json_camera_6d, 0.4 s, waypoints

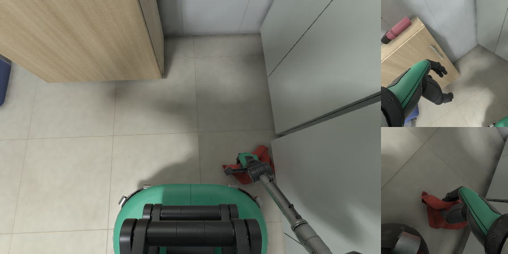R 230 189 826, 6 62 79, 0 -79 62, 0, tips 17 44 121, 24 59 124, 6 59 124, -10 43 56, -22 41 51. L -195 -137 179, 14 28 95, -9 96 -26, 54, tips 15 -12 124, 24 -82 125, 7 -81 125, -10 -40 66, -22 -39 59. Base. Head 0 46. Camera 949, 0 -23 -97
{"right": {"position": [0.230, 0.189, 0.826], "rotation": [-0.998, 0.038, 0.047, -0.001, -0.786, 0.618], "gripper": 0.000, "thumb": [0.017, 0.044, 0.121], "index": [0.024, 0.059, 0.124], "middle": [0.006, 0.059, 0.124], "ring": [-0.010, 0.043, 0.056], "little": [-0.022, 0.041, 0.051]}, "left": {"position": [-0.195, -0.137, 0.179], "rotation": [0.986, 0.053, -0.159, -0.094, 0.960, -0.264], "gripper": 0.054, "thumb": [0.015, -0.012, 0.124], "index": [0.024, -0.082, 0.125], "middle": [0.007, -0.081, 0.125], "ring": [-0.010, -0.040, 0.066], "little": [-0.022, -0.039, 0.059]}, "base": [0.000, 0.000, 0.000], "head": [0.001, 0.801]}

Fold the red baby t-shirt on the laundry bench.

{"right": {"position": [0.230, 0.188, 0.826], "rotation": [-0.998, 0.038, 0.047, -0.001, -0.787, 0.617], "gripper": 0.000, "thumb": [0.018, 0.060, 0.114], "index": [0.022, 0.049, 0.121], "middle": [0.006, 0.049, 0.120], "ring": [-0.010, 0.042, 0.056], "little": [-0.021, 0.041, 0.051]}, "left": {"position": [-0.195, -0.137, 0.179], "rotation": [0.986, 0.053, -0.159, -0.095, 0.960, -0.264], "gripper": 0.054, "thumb": [0.015, -0.012, 0.124], "index": [0.024, -0.082, 0.125], "middle": [0.007, -0.082, 0.125], "ring": [-0.010, -0.040, 0.066], "little": [-0.021, -0.039, 0.059]}, "base": [0.000, 0.000, 0.000], "head": [0.002, 0.801]}
